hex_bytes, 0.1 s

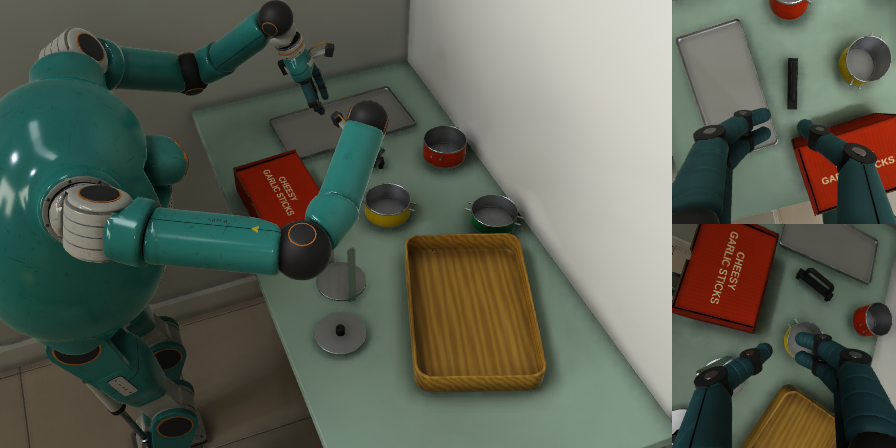R 13 1171 1307, -8 88 46, 74 -25 62, 24, tips 0 -21 146, 12 20 147, -12 20 147. L -65 1186 1545, 34 94 3, 5 2 -100, 28, tips 0 23 145, 12 -22 147, -12 -22 147. Base. Camera 2151, -2 71 70, 100 2 0

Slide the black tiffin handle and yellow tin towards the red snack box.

done
